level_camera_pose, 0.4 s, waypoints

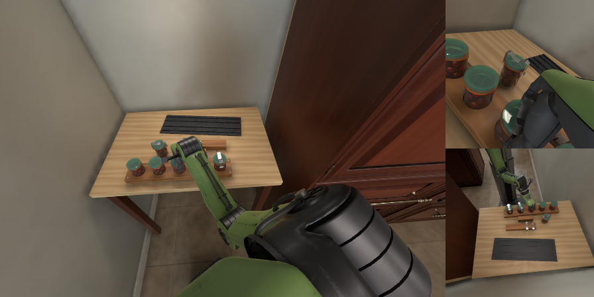R -204 616 430, -17 98 -7, -43 0 90, 40, tips 15 8 124, 15 81 125, 6 45 63, -10 43 56. Base. Camera 698, 0 77 64, 100 0 0
R449654357483598493457500590040t500500500i500500500m500500500r500500500 B500500500

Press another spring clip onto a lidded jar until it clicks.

R449650357484598492457501590025t503532495i503468493r500499501
